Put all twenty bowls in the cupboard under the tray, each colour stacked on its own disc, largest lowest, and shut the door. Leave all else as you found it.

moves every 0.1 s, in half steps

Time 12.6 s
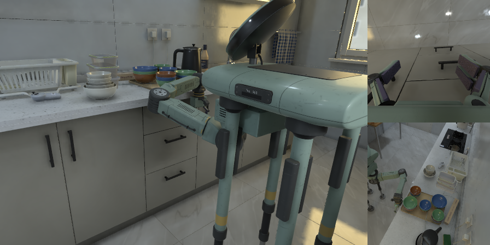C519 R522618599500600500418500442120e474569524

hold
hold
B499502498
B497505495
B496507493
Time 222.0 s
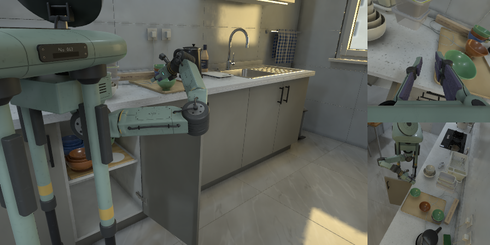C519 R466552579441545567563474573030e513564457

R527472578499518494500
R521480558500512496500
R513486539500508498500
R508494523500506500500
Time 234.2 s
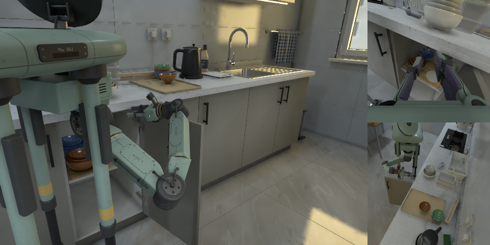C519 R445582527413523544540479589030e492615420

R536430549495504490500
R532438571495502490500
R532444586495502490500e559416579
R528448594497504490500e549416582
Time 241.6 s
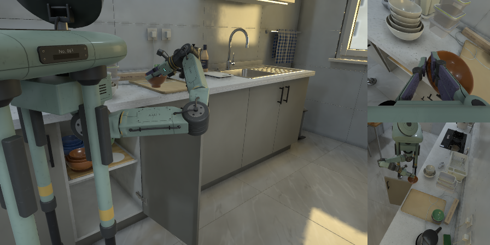C519 R459549557422548540530473591010e513568457

R487534395500484504500e496556426
R487540401500484504500e490554433
R485544401500484502500e486560433
R486550403500484504500e480568435
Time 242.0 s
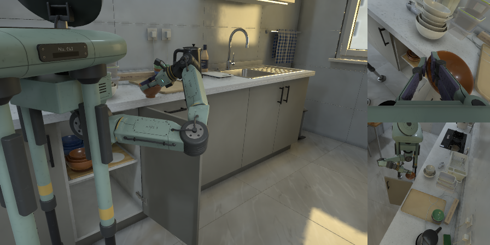C519 R456557535417546532521472594010e511581441

R484556405500484504500e473576440
R480562411502482504500e467578445
R477570418503482506500e459584447
R474580430503484508500e454586456
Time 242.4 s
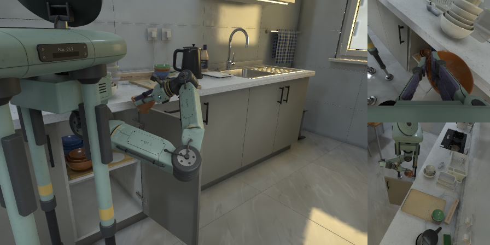C519 R452571516413542523512472595010e504598428

R469584440503484508500e447590464
R464588453505482508500e444592477
R457592464505482510500e438592485
R450592478503482510500e437586495
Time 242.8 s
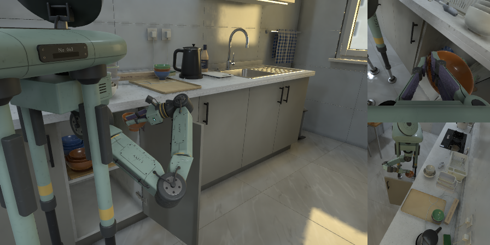C519 R444590505407535514503470595010e491618422

R443590487503482510500e438578503
R436584500501480510500e447568513
R429578510499482508500e458554524
R422566523498482504500
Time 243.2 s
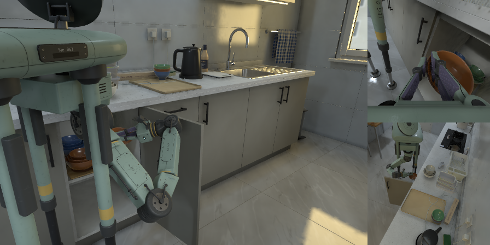C519 R430609505404527500492469595010e479634424

R419556533498484502500
R415546541496484498500
R414536548494486495500
R412528552495488492500
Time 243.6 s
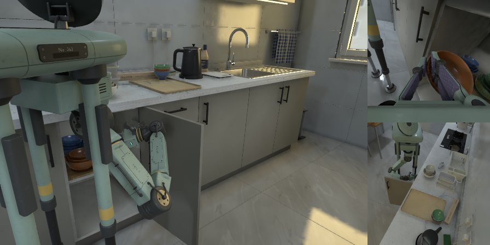C519 R411619513405527486479473594010e479639439

R411522556497492492500e502516596
R411520556499494488500e497512601
R411518556501496486500
R411520556505500486500
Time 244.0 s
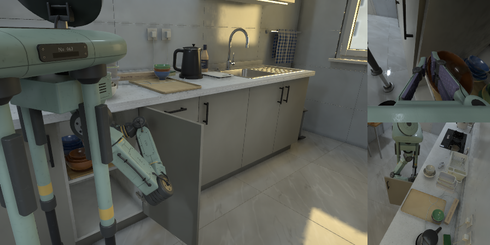C519 R392625524409535479470477593010e479641461

R410526554507502483500
R420534547505506484500
R431542538505506484500
R450546526505506486500e485504533
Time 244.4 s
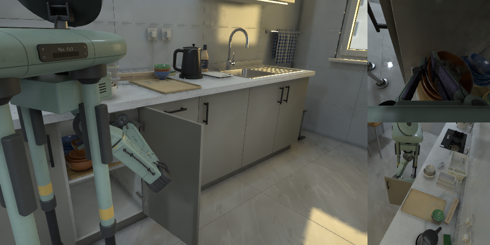C519 R374632534414547481468478592010e477639479

R467546517505506490500
R483540512503506494500
R495528506
R500516502
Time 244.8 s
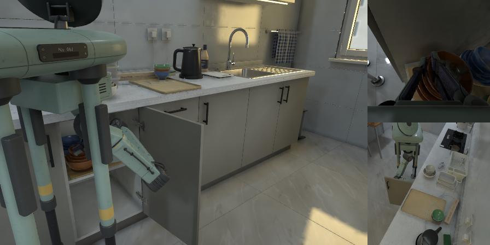C519 R369641536416551485470478593010e475641480

hold
hold
hold
hold
R500500500500500500515
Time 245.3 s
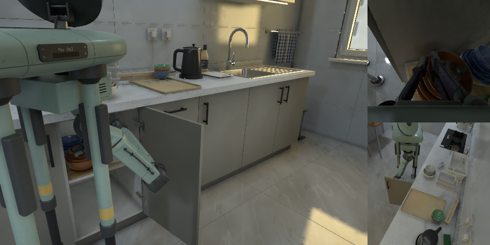C519 R369642536416551485470478593010e475641480

hold
hold
hold
R500496500
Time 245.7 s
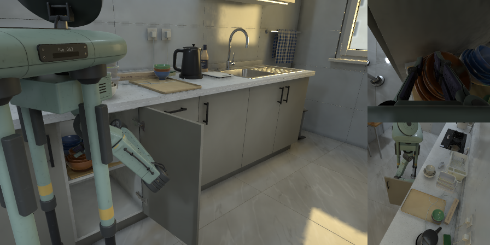C519 R369642536416551485470478593025e475641480

R500482500498498504500
R502468500497498508500
R510458497495498510500
R519452492495500512500
